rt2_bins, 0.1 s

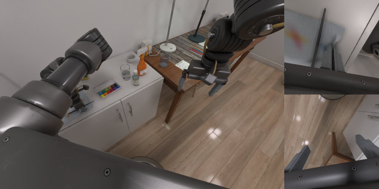R 441 -122 286, 0 0 -100, 0 100 0, 110. L 363 461 14, -3 -4 -100, -58 -81 5, 2. Base. Camera 122 18 617, 59 15 -79, 24 -97 0

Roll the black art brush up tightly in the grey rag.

0 128 128 128 128 128 128 0 130 130 130 120 134 128 248 128 128 128
